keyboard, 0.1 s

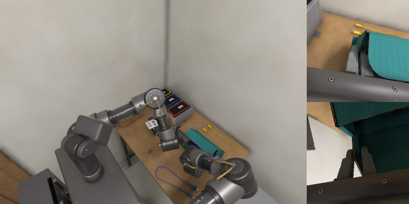R 313 905 482, 71 45 54, -60 -1 80, 16. L 195 904 635, 71 45 55, 61 0 -79, 2. Base. Camera 1018, -2 70 71, 100 3 0

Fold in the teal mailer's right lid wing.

R> a5 r3 s3
